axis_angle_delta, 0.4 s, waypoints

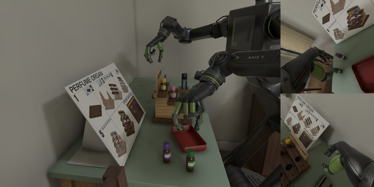R 465 -177 1032, -3 20 -98, 99 17 0, 32, tips 15 23 124, 24 70 126, 6 70 126, -10 40 66, -21 39 60. L 432 344 905, 9 33 -94, -96 -21 -16, 40, tips 15 -20 124, 24 -74 125, 6 -74 125, -10 -40 66, -21 -39 60. Base. Camera 594 846 1185, -4 -95 -31, -100 5 -4

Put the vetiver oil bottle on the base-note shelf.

right position: 0.0 -0.1 0.0; rotation: 0.99 0.11 -0.03 0.1; gripper: 3.2; index: 0.0 0.0 0.0; middle: 0.0 0.1 0.0; ring: 0.0 0.0 -0.1; little: -0.1 0.1 -0.1
left position: 0.2 3.4 -1.4; rotation: 0.30 -0.01 0.95 14.7; gripper: 3.9; thumb: 0.0 0.0 0.0; index: 0.0 0.1 0.0; middle: 0.0 0.0 0.0; ring: 0.0 -0.1 -0.2; little: 0.0 0.0 0.0
base: 0.0 0.0 0.0
